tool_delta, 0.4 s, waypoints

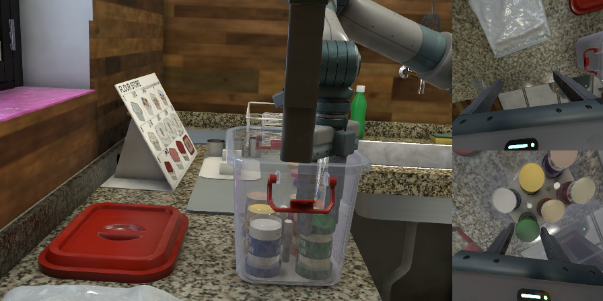R 165 293 765, 0 100 0, 71 0 71, 66. L 69 82 444, 0 100 0, 14 0 99, 128. Base. Camera 392, 1 23 97, 100 -4 0

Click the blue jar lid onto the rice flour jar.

R500500479500500500500 L500500500500500500500 B500500500
